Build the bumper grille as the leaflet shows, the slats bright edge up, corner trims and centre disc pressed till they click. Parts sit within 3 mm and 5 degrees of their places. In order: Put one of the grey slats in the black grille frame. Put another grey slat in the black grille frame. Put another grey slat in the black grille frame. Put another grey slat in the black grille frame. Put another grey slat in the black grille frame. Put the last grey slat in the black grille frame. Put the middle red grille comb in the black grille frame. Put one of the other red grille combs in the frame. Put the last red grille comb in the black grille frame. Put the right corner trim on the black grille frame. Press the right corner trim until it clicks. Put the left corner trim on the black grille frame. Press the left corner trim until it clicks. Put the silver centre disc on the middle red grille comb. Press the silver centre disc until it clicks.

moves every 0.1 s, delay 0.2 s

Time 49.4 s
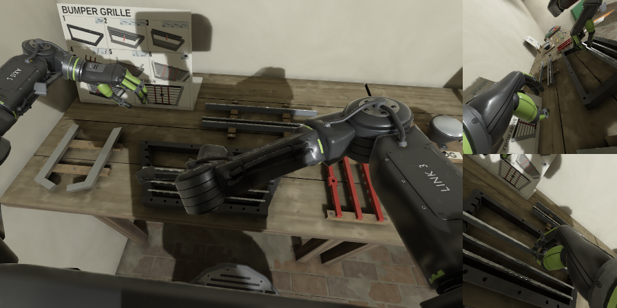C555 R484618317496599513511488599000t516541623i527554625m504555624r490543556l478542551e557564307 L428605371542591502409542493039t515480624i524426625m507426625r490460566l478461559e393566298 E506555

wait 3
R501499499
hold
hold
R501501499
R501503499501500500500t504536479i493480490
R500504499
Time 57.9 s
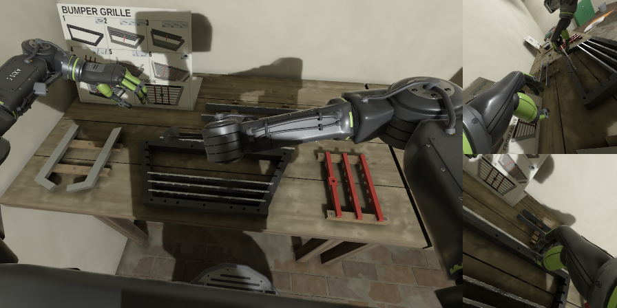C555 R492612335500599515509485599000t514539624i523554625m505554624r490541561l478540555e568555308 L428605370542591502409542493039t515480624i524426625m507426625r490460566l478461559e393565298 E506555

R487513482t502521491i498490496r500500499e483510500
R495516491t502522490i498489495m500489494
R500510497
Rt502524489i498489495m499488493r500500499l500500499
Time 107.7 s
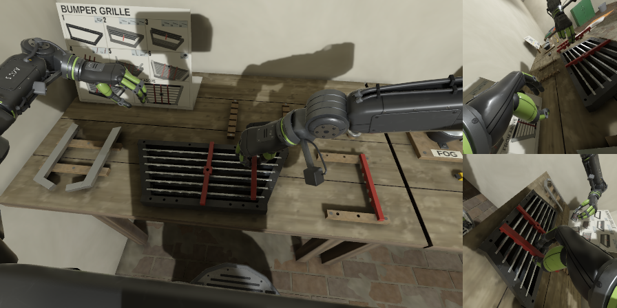C555 R509610322501598520400500507007t515536624i524558625m506558625r490543556l478542551e601535293 L428604371542591502409542493039t515480624i524426625m507426625r490460566l478461559e392565298 E506555

R447499503
R446498503e448504518
R450501502
R456505502
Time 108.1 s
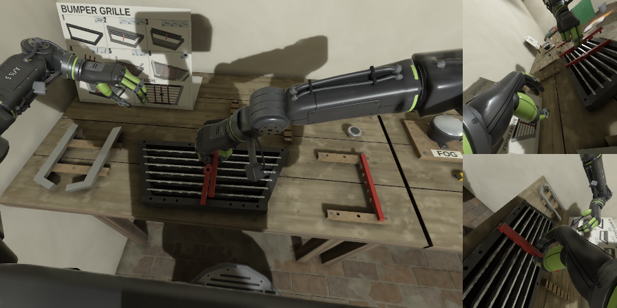C555 R485610323501598521400500506007t515536624i524558625m506558625r490543556l478542551e580538304 L428604370542591502409542493039t515480624i524426625m507426625r490460566l478461559e393565298 E506555

R469510501
R485515500
R496514500
R500507500
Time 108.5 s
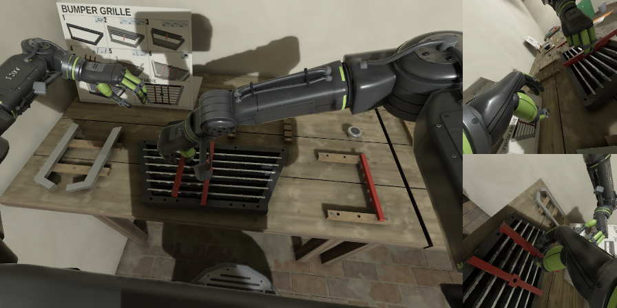C555 R466613324501598520400500506007t515536624i524558625m506558625r490543556l478542551e562541309 L428605370542591502409542493039t515480624i524426625m507426625r490460566l478461559e393565298 E506555

hold
hold
hold
hold
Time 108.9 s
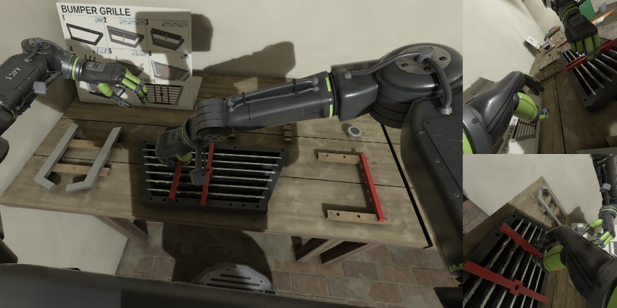C555 R464617324500598521400499506007t515536624i524558625m506558625r490543556l478542551e560544309 L428604370542591502409542493039t515480624i524426625m507426625r490460566l478461559e393565298 E506555

R502498498
R503498498
hold
hold
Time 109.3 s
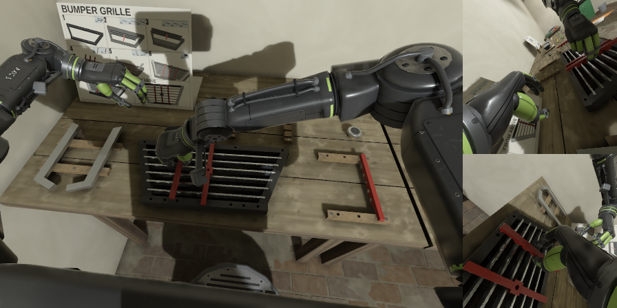C555 R464617324500598521400499506007t515536624i524558625m506558625r490543556l478542551e560544309 L428604370542591502409542493039t515480624i524426625m507426625r490460566l478461559e393565298 E506555

hold
R501501499
R502503499
R504504498
R504504498
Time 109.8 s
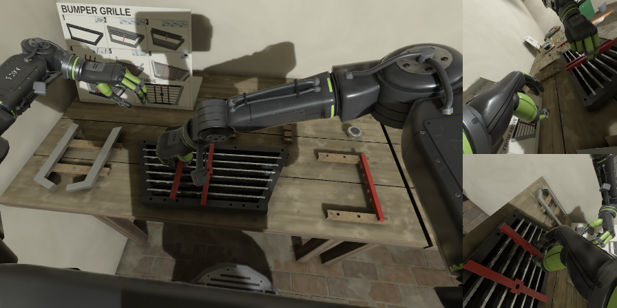C555 R465618324500598521400499506007t515536624i524558625m506558625r490543556l478542551e560545309 L428604370542591502409542493039t515480624i524426625m507426625r490460566l478461559e393565298 E506555

R503504499
R502504499e498499500
R501504499e498499500
R500504498
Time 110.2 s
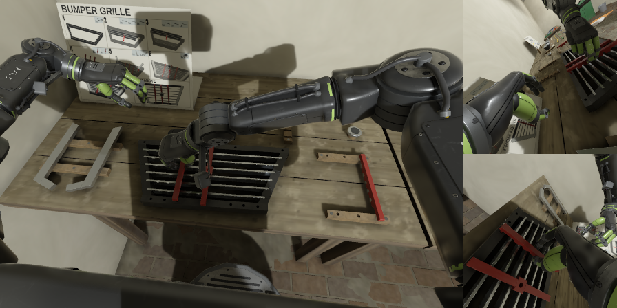C555 R465620324500598521400499506007t515536624i524558625m506558625r490543556l478542551e561546309 L428604370542591502409542493039t515480624i524426625m507426625r490460566l478461559e393565298 E506555

hold
R501500499
hold
hold
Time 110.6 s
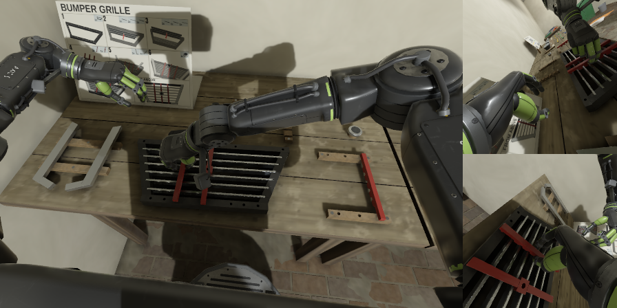C555 R465621324500598521400499506007t515536624i524558625m506558625r490543556l478542551e561545309 L428603371542591502409542493039t515480624i524426625m507426625r490460566l478461559e393565298 E506555

R501500498
R501501498t502512496i498494498m500494497
Rt501504499i499498499m500498499
R501500499t500499500i500501500m500501500
Rt500497500i501503500m500503500
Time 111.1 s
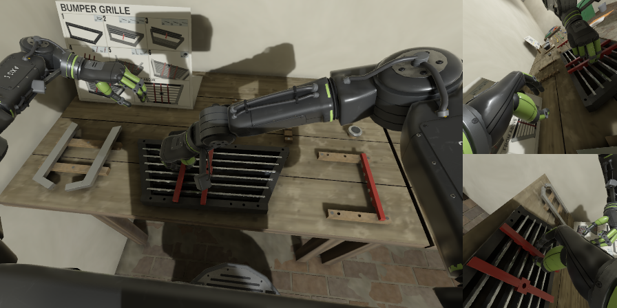C555 R465621324500598521400499506008t515535624i524558625m506558625r490543556l478542551e561546309 L428603370542591502409542493039t515480624i524426625m507426625r490460566l478461559e393565298 E506555

Rt500495500i501505500m500505500
Rt500492500i500508500m500508500r500498504l500498503
Rt500494500l501497505
Rr500498507l500499503
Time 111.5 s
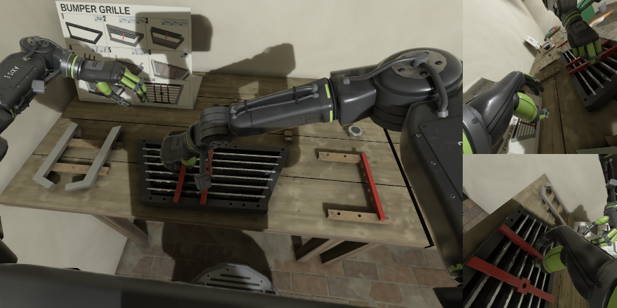C555 R465621324500598521400499506016t515531624i524562625m506562625r490543556l478542551e561546309 L428604370542591502409542493039t515480624i524426625m507426625r490460566l478461559e393565298 E506555

Rm500501500r500500504l501499505
Rr500500504
Rl501499504
Rr500500502
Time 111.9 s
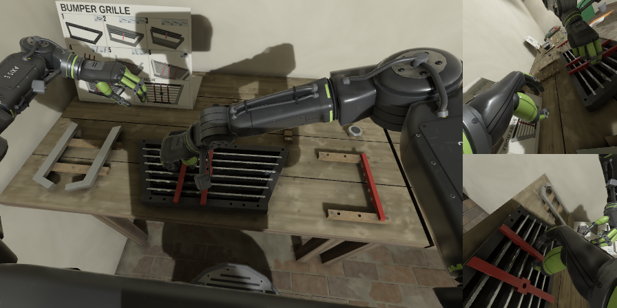C555 R465621324500598521400499506026t515527624i524567625m506567625r490541563l478539557e561546309 L428604370542591502409542493039t515480624i524426625m507426625r490460566l478461559e393565298 E506555

hold
Rr500499501
Rr500499501
R501498499
R501493499
R501487499
R500480498
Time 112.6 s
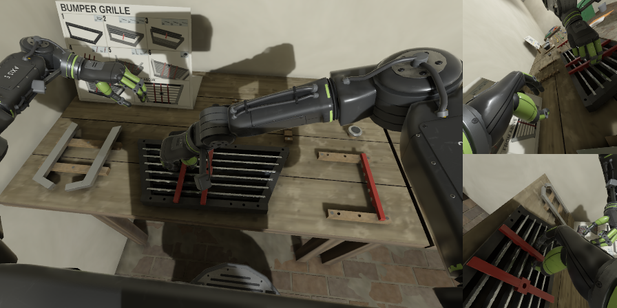C555 R465621324500598521400499506026t515526624i524567625m506567625r490540566l479539559e561545309 L428604370542591502409542493039t515480624i524426625m507426625r490460566l478461559e393565298 E506555

R501474498
R503471499
R508471499500500501500t500501500
R523480497t500505499i499498500m500498499r500500499l500500499e520487496
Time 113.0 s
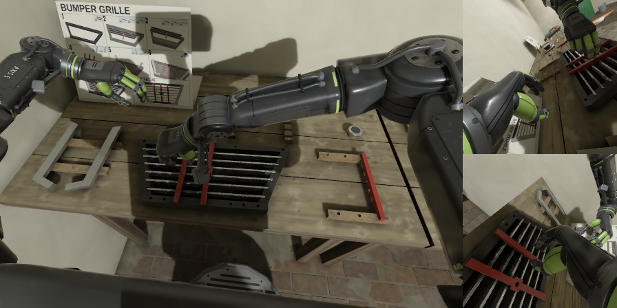C555 R465614324500598521400499506026t515526624i524567625m506567625r490540566l479539559e562541309 L428604370542591502409542493039t515480624i524426625m507426625r490460566l478461559e393565298 E506555

R538491496500501500500t499500500i500501500m500501500r500500501l500501500e533490493
R549498496t500499500i500499500m500500501l500500501e543494489
R553502495r500500501l500500501e545499486
R554501495i500499500m500499500e545499482
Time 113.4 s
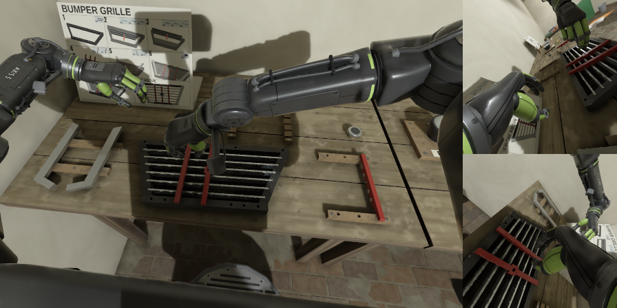C555 R475606324500598521400499506023t515529624i523567625m506567625r490540566l479539559e572535306 L428604371542591502409542494039t515480624i524426625m507426625r490460566l478461559e393565298 E506555

R553502495e546499478
R553502494e545500474
R554501495e542500471
R554502495
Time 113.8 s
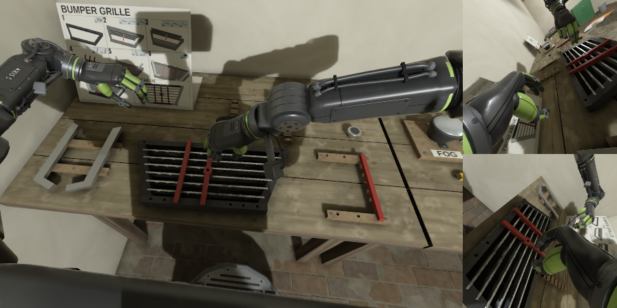C555 R498607322500598521400498507025t515527624i524566625m506567625r490540567l478539560e593535298 L428605370542591502409542493039t515480624i524426625m507426625r490460566l478461559e392565298 E506555

R554502495
R554502495499501499500
R554502495
R554502495e528508459
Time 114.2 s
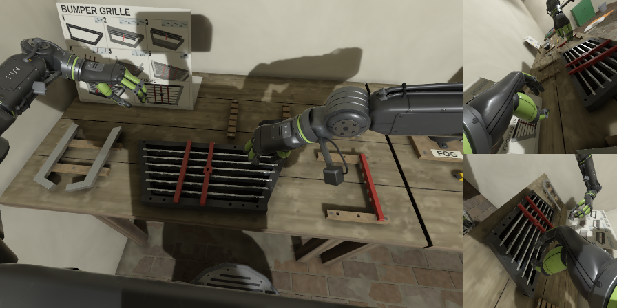C555 R521608321500598522400498507025t515527624i524566625m506567625r490540567l478539560e612536283 L428604371542591502409542493039t515480624i524426625m507426625r490460566l478461559e392565298 E506555

R554502495500500499500e524508459
R554501495e520510460
R554501495e517509460
R554502495e513509463
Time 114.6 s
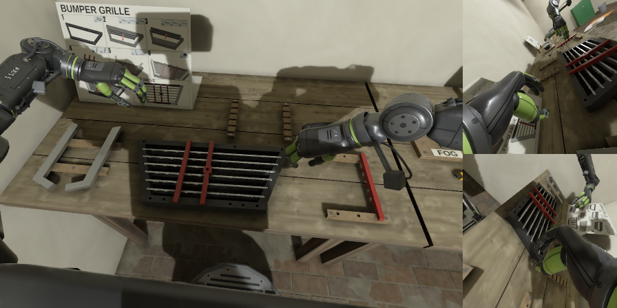C555 R545608319500598521400499508025t515527624i524566625m506567625r490540567l478539560e625540264 L428604371542591502409542493039t515480624i524426625m507426625r490460566l478461559e392565298 E506555

R553502495e509508468
R553502495
R552503495
R545507496
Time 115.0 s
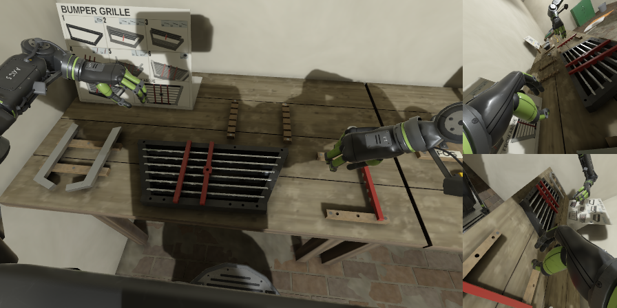C555 R571610318500598521400499507025t515527624i524566625m506567625r490540567l478539560e632546244 L428604371542591502409542493039t515480624i524426625m507426625r490460566l478461559e392565299 E506555

R536512497499501499500
R521516498
R509517499500500499500
R502511499
